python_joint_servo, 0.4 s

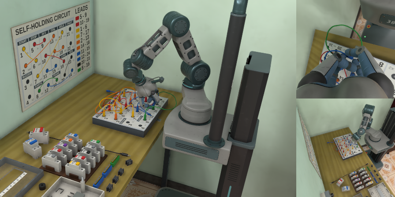R joints 69 -112 22 123 27 70 -38, 290 -98 75, -33 -52 -79, 42 67 -62, 0, tips 0 28 121, 10 0 156, 0 43 158, -10 0 156. Torso joints 587. Base. Camera -161 1314 870, 29 -83 -47, -93 -36 6
arm.servo_j([1.203, -1.949, 0.379, 2.152, 0.471, 1.224, -0.655])
arm.gripper.move(0.000)
arm.move_thumb(0.000, 0.028, 0.121)
arm.move_index(0.010, 0.000, 0.156)
arm.move_middle(0.000, 0.043, 0.158)
arm.move_ring(-0.010, 0.000, 0.156)
torso.move(0.587)
base.move(0.000, 0.000, 0.000)

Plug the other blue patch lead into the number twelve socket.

arm.servo_j([1.220, -1.950, 0.466, 2.154, 0.400, 1.132, -0.589])
arm.move_index(-0.005, 0.000, 0.147)
arm.move_ring(0.004, 0.000, 0.149)
